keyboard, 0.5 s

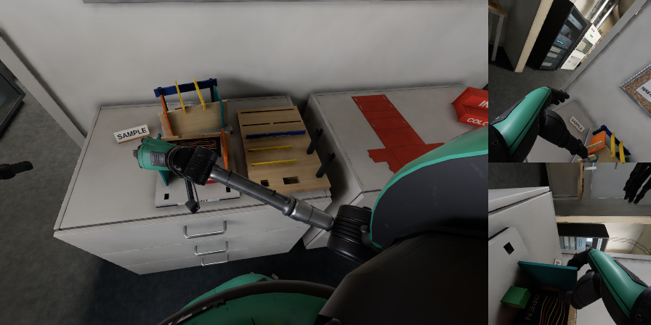R -216 481 367, -21 62 75, -98 -13 -16, 37, tips 15 21 124, 24 73 125, 6 72 125, -10 40 64, -21 39 57. L -383 292 204, 34 31 89, 94 -10 -33, 96, tips 15 12 123, 21 -106 124, 4 -106 125, -13 -107 122, -28 -104 102. Base. Head -26 50. Camera 1318, 3 81 58, 100 -4 0

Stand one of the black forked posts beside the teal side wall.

R> r14 s7 thumb 0 -1 0 ring 0 0 2 little 0 -1 1
